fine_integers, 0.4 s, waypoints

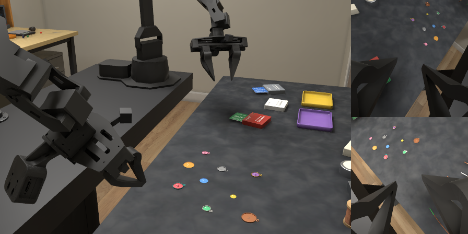R 355 -288 142, 31 49 -82, 84 -55 0, 45. L 374 225 146, 27 -52 -81, -89 -47 1, 45. Camera 577 -705 430, -31 87 -39, 94 34 -1
35463,-28764,14152,-24131,-13054,-7666,4539,37403,22484,14646,23254,-13995,7444,4513

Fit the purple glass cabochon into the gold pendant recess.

35481,-28745,14156,-24117,-13072,-7677,4540,36971,22763,14656,23255,-13915,7435,4513
